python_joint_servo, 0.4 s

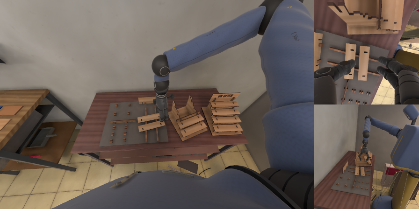R joints 105 25 -114 129 -68 2 -3, 535 -54 181, -4 -1 -100, -97 -25 4, 60, tips 0 -42 176, 15 41 178, -15 41 178. Torso joints 799. Camera 133 -8 789, 62 -3 -78, -5 -100 0
arm.servo_j([1.828, 0.434, -1.997, 2.250, -1.190, 0.028, -0.060])
arm.gripper.move(0.060)
arm.move_thumb(0.000, -0.042, 0.176)
arm.move_index(0.015, 0.041, 0.178)
arm.move_middle(-0.015, 0.041, 0.178)
torso.move(0.799)

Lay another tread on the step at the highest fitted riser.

arm.servo_j([1.719, 0.311, -2.030, 2.174, -1.148, -0.086, 0.002])
torso.move(0.796)
